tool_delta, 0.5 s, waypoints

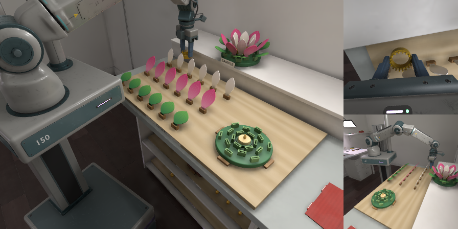R 61 460 1030, 1 100 -2, 56 -2 -83, 48. Base. Camera 549, -1 63 77, 100 2 0

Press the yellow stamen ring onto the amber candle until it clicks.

R482559422500499498490 B500500500
